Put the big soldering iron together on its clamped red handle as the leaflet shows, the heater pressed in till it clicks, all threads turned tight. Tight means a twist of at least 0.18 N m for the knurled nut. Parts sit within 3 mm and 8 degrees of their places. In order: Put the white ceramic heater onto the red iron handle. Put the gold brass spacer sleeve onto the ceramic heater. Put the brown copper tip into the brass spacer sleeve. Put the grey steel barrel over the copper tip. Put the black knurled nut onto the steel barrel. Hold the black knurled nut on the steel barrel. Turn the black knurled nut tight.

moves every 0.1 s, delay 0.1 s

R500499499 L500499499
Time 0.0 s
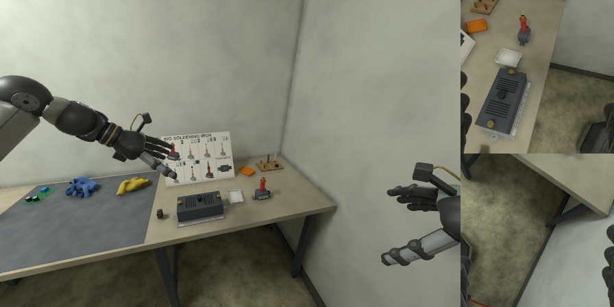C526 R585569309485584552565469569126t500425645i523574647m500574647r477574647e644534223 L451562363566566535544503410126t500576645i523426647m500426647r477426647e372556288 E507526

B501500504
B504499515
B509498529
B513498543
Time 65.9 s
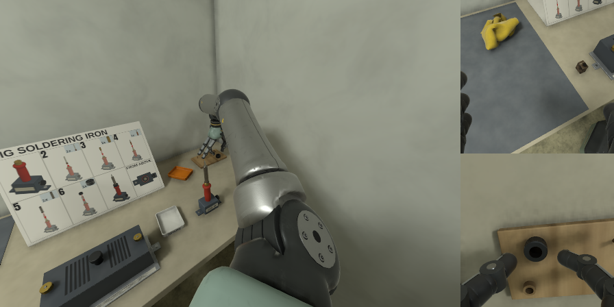C530 R484615445501600500422501438039t500471645i523602629m500528647r477601631e503532365 L358560218485567573598503517126t500576645i523426647m500426647r477426647e407554121 E433531

hold
hold
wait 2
R500498498
hold
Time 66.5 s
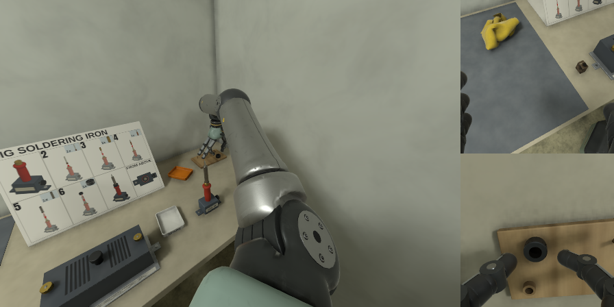C530 R484615445501600500422501438039t500471645i523602629m500528647r477601631e503531365 L358560218485567573598503517126t500576645i523426647m500426647r477426647e407554121 E433531

hold
hold
R501506501
R501513503
R502515503
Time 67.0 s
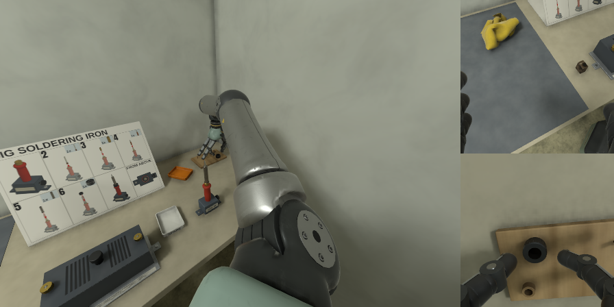C530 R484617446501600500422501438039t500471645i523602629m500528647r477601631e503534366 L358560218485567573598503517126t500576645i523426647m500426647r477426647e407554121 E433531

R501511501
R500505499
hold
hold
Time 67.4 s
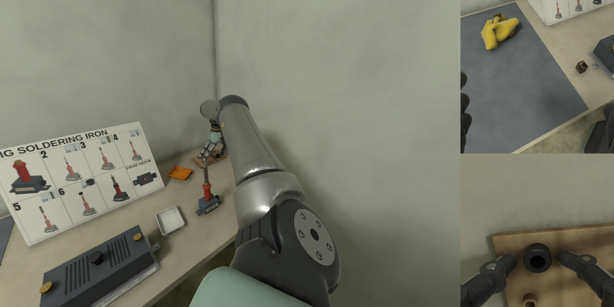C530 R484621447501600500422501438038t500471645i523602629m500527646r477601631e503536366 L358560218485567573598503517126t500576645i523426647m500426647r477426647e407554121 E433531

R501499499
Rt500501500m500499500r500502498
Rt500505500m500495500
R501498500
Rt500505500m500495500
Rt500505500m500495500
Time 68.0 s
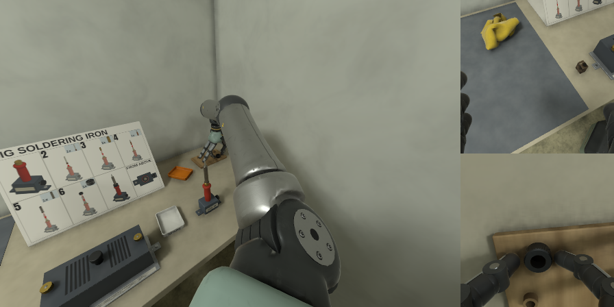C530 R484621447501600500422501438030t500475645i523602629m500523646r477600631e503536366 L358560218485567573598503517126t500576645i523426647m500426647r477426647e407554121 E433531

Rt500505500m500495500
Rt500505500m500495500
Rt500502500m500498500
Rt500502499i500499501m500495498r500502498
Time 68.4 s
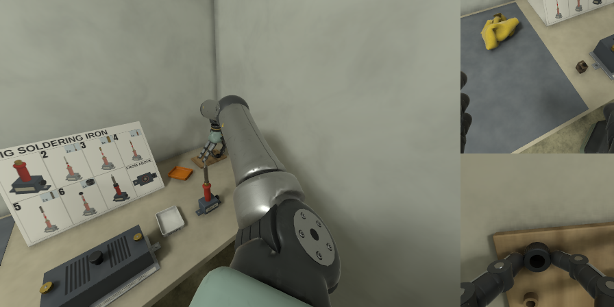C530 R484621447501600500422501438024t500479645i523602629m500520647r477600631e503536366 L358560218485567573598503517126t500576645i523426647m500426647r477426647e407554121 E433531

Rt500505498i500495504m500490496r500499501
R501498499t500508497i500494505m500487495r500495504
R501489497500497500500i500494505r500493505
R500478494500492500500t500509497i500494505r500493506
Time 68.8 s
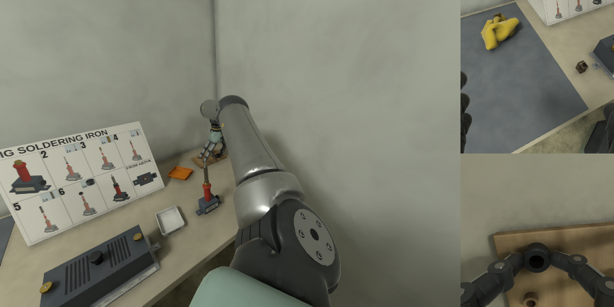C530 R485619447501600500423501436022t500479645i523597633m500518646r477596635e503535366 L358560218485567573598503517126t500576645i523426647m500426647r477426647e407554120 E433531

R498467484500482500500i500494505r500493505
R498461473500470500500i500493505r500493504
R499459465500461500500i500493504r500493504
R500462462500456499500i500494504r500495503
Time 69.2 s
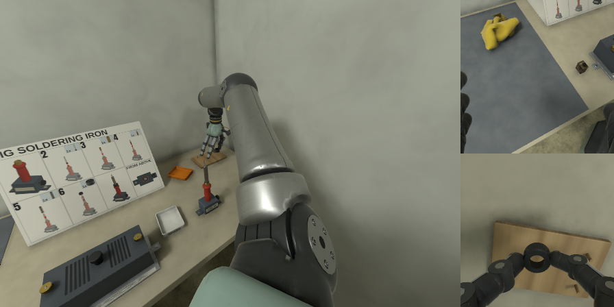C530 R483604437500600500456500410021t500479644i523590639m500518646r477587641e509516359 L358560218485567573598503517126t500576645i523426647m500426647r477426647e407554121 E433531

R500467462500453499500i500493504r500493504
R500471463500452499500i500493504
R500475464499453499500i500495502r500496502e513471476
R500476463499452499500i500497502r500498501e519480482
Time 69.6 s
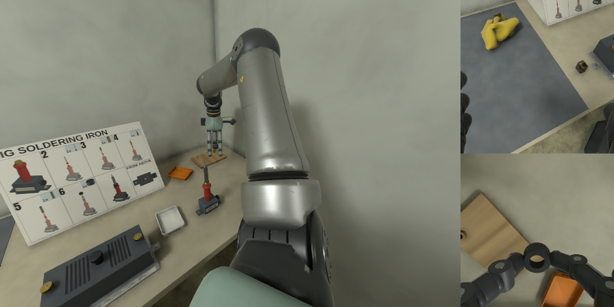C530 R483591421500600500527500404021t500479644i523582643m500518646r477581644e517498348 L358560218485567573598503517126t500576645i523426647m500426647r477426647e407554121 E433531

R500478464499453499500i500497501r500498500e522486486
R501478465500453499500e523489488
R501479465500453499500e524493491
R500480464499452499500i500498501r500499501e525498493
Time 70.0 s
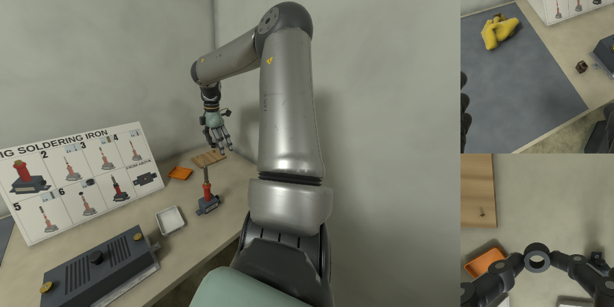C530 R483582405501600501584500446021t500479644i523579645m500518646r477579644e529493341 L358560218485567573598503517126t500576645i523426647m500426647r477426647e407554121 E433531

R500481463499452499500e525501496
R500480463499452499500e521497491
R501479461499451499500e517492486
R500479459499452499500e514490482
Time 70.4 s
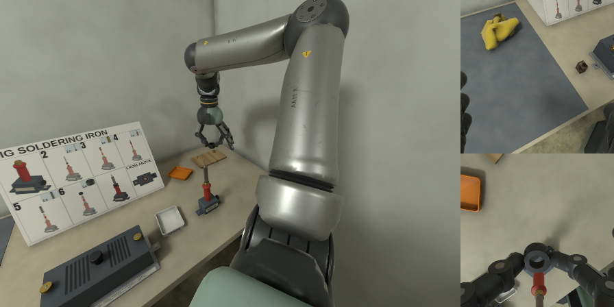C530 R483573389501600501599499516021t500479644i523578645m500518646r477578645e540491337 L358560218485567573598503517126t500576645i523426647m500426647r477426647e407554121 E433531

R499479456499452499500e513488477
R499480453499454499500e515492480
R497485453499459500500e515496485
R496492457499465500500e512497488
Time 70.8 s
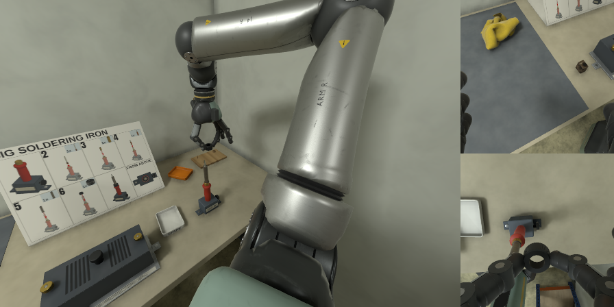C530 R482565369501600500566499575021t500479644i523578645m500518646r477578645e547488329 L358560218485567573598503517126t500576645i523426647m500426647r477426647e407554121 E433531

R496502470499476500500
R497508482499486500500
R499507493
hold
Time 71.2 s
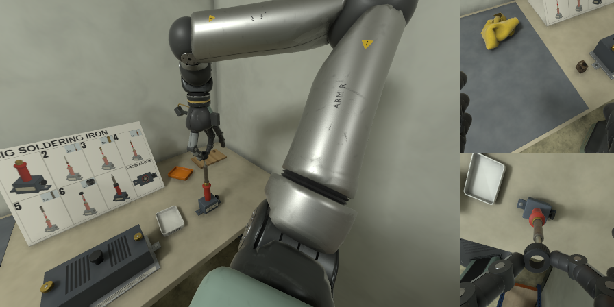C530 R481567360501600500545499589021t500479644i523578645m500518646r477578645e550488327 L358560218485567573598503517126t500576645i523426647m500426647r477426647e407554121 E433531

hold
R501499499500500500500
R501501500
R501507502
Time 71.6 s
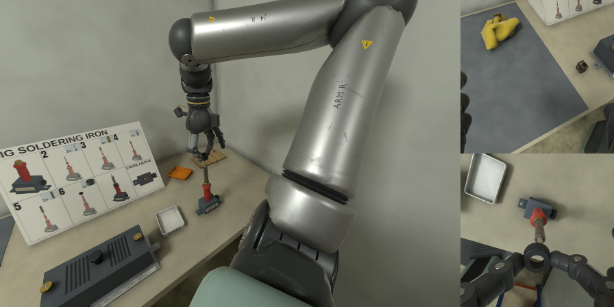C530 R481567360501600500545500589021t500479644i523578645m500518646r477578645e550488327 L358560218485567573598503517126t500576645i523426647m500426647r477426647e407554121 E433531

R501514503500500501500
R501516503
R502514501
R501508500
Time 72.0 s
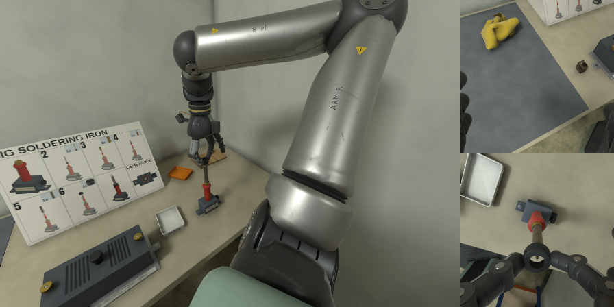C530 R481573361500600500545500589021t500479644i523578645m500518646r477578645e551491331 L358560218485567573598503517126t500576645i523426647m500426647r477426647e407554121 E433531

hold
hold
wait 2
R502500500
R502500501
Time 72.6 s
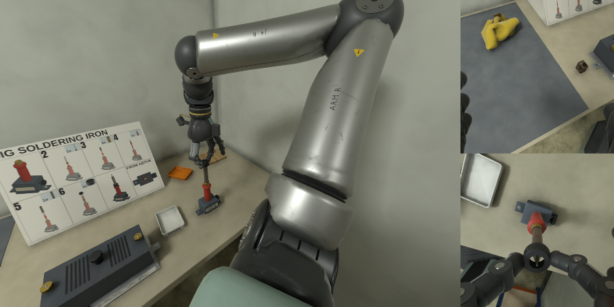C530 R481574361500600500545500589021t500479644i523578645m500518646r477578645e551491331 L358560218485567573598503517126t500576645i523426647m500426647r477426647e407554121 E433531

hold
hold
hold
R501504498
R501509498
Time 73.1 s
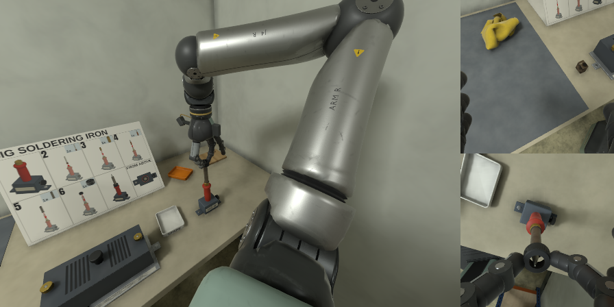C530 R481575361500600500545500589021t500479644i523578645m500518646r477578645e552492332 L358560218485567573598503517126t500576645i523426647m500426647r477426647e407554121 E433531

R501511499
R501512500
R501514500501500500500
R501515500
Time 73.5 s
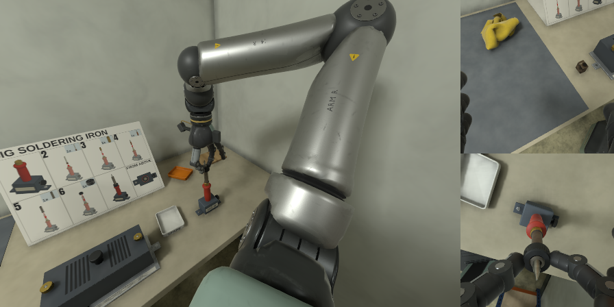C530 R481581361500600501545499589021t500479644i523578645m500518646r477578645e552494335 L358560218485567573598503517126t500576645i523426647m500426647r477426647e407554121 E433531

R501516499
R502516499
R502516500
R501516500
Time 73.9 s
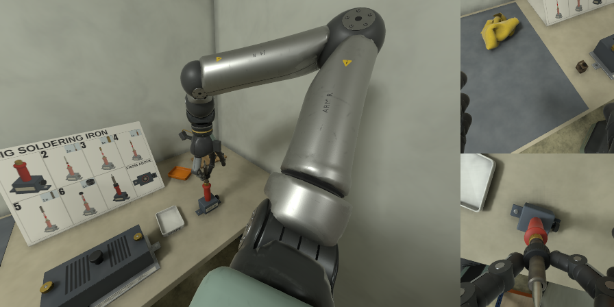C530 R481588361500600501545499589021t500479644i523578645m500518646r477578645e552497338 L358560218485567573598503517126t500576645i523426647m500426647r477426647e407554121 E433531

R501513500
R501510500
R501505500
hold
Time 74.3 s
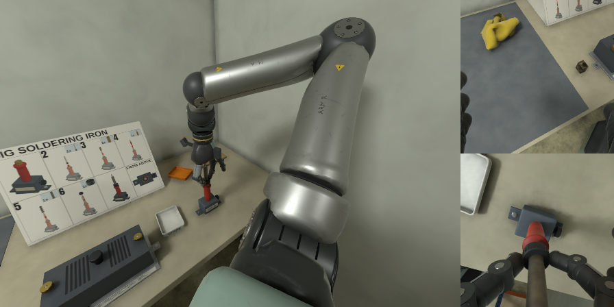C530 R481592361500600501545499589021t500479645i523578645m500518646r477578645e552499341 L358560218485567573598503517126t500576645i523426647m500426647r477426647e407554121 E433531

hold
R501500500500523501500
R501500500500546501500
R501500500499554501500
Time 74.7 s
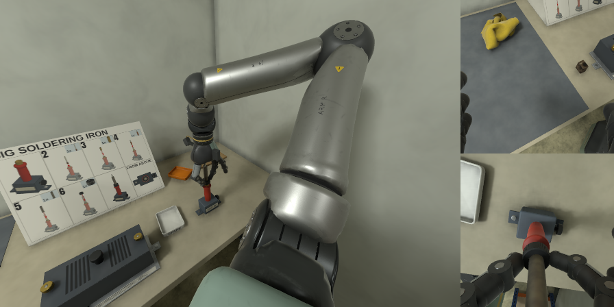C530 R481592361500600501572499570021t500479645i523578645m500518646r477578645e552501342 L358560218485567573598503517126t500576645i523426647m500426647r477426647e407554121 E433531

R502500501499554501500m500490497
R502500501500553501500
R502500501500554501500e498499500
R502500501500554501500e497494496
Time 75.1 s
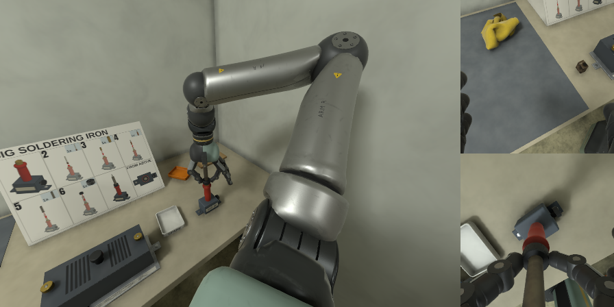C530 R481593361500600501600500495021t500478645i523578645m500517646r477578645e553503344 L358560218485567573598503517126t500576645i523426647m500426647r477426647e407554121 E433531

R502500501499554501500
R502500501499554501500
R502500501499554501500e499502503
R502500501500554501500e497493495
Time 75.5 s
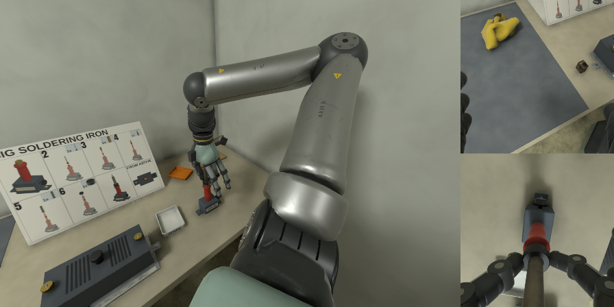C530 R481593361500600500565501424021t500479645i523578645m500518646r477578645e553504344 L358560218485567573598503517126t500576645i523426647m500426647r477426647e407554121 E433531

R502500500500554501500
R502500500499554501500
R503500501499554501500e499502503
R503500500499554501500e496492495
